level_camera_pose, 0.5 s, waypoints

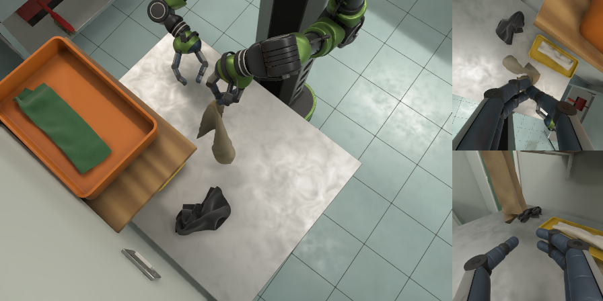R -118 1153 582, 11 26 -96, -99 0 -11, 28, tips 0 -23 145, 12 22 146, -12 22 147. L -17 932 421, -29 95 -12, -91 -23 34, 0, tips 0 5 145, 12 -3 147, -12 -3 147. Base. Camera 2141, 0 96 28, 100 0 0
R471788395511526404401500489028t500500500i500500500m500500500 L496733355471595488409477534000t500500500i500500500m500500500 B500500500

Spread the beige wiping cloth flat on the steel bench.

R470788395511526404401500489028 L495733354467593482419483557000t500476485i500521488m500521488
